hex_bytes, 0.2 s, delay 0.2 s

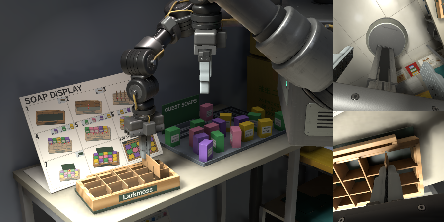R -79 727 1514, 0 100 0, 88 0 48, 2. L 82 393 1201, 0 100 0, 11 0 99, 110. Base. Camera 821, -1 36 93, 100 2 0

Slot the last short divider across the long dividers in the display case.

802801849800800800FFF800800800800800800000800800800
